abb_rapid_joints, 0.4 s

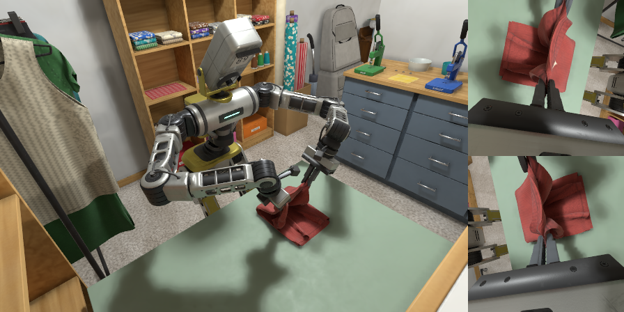R joints 85 38 -81 93 -71 82 -33, 444 -81 906, -16 41 -90, 98 0 -18, 4. L joints 79 35 -72 93 -77 87 -29, 443 68 906, -16 -41 -90, -98 -1 18, 7. Torso joints 323. Base. Camera 871 -527 1523, -68 47 -57, 60 79 -7
T_ROB_R: MoveAbsJ [85.4,37.8,-80.5,93.1,-71.3,82.3,-33.4], vmax, fine, tool0;
T_ROB_R: g_MoveTo 4.4;
T_ROB_L: MoveAbsJ [79.2,34.6,-71.7,93.2,-77.3,87.1,-29.5], vmax, fine, tool0;
T_ROB_L: g_MoveTo 6.5;
Set_torso [322.8];
Set_base [0.0,0.0,0.0];

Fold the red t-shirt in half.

T_ROB_R: MoveAbsJ [82.6,28.0,-81.8,71.1,-66.2,90.1,-42.5], vmax, fine, tool0;
T_ROB_R: g_MoveTo 1.4;
T_ROB_L: MoveAbsJ [77.8,26.2,-73.2,71.8,-72.8,93.4,-39.2], vmax, fine, tool0;
T_ROB_L: g_MoveTo 7.1;
Set_base [0.2,0.0,0.0];
